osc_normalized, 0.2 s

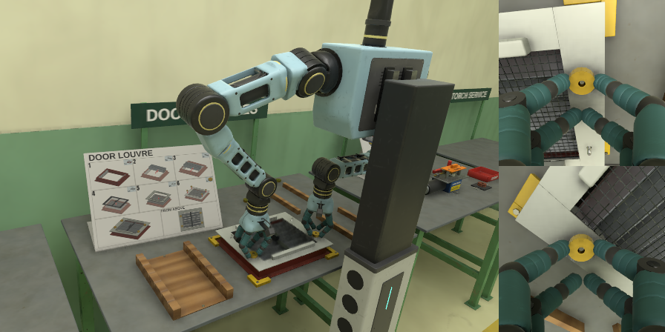R 119 27 58, 4 -6 -100, 76 65 0, 19, tips 19 -18 131, 19 17 131, -19 9 128, -19 -8 128. L 135 291 58, 8 -1 -100, 14 99 0, 19, tips 19 17 131, 19 -18 131, -19 -7 127, -19 7 127. Base. Camera -606 924 685, 73 -59 -35, -60 -80 9

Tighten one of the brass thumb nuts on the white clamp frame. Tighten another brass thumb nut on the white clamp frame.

[-0.045, -0.013, 0.000, -0.009, -0.009, -0.650, 0.94, 0.000, 0.000, 0.000, 0.000, 0.000, 0.000, 0.000, 0.000, 0.000, 0.000, 0.000, 0.000, -0.022, -0.035, -0.001, 0.000, -0.001, -0.667, 0.94, 0.000, 0.000, 0.000, 0.000, -0.007, 0.000, 0.000, -0.006, 0.006, 0.000, 0.000, 0.000, 0.000, 0.000, 0.000]
